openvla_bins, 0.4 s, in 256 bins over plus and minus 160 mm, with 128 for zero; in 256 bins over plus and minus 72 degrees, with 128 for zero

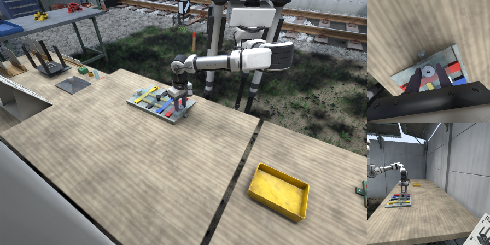R -17 -79 892, -1 72 70, -74 46 -48, 37. Base. Camera 615, 0 -72 -70

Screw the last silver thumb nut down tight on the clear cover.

128 128 128 128 136 136 0 128 128 128
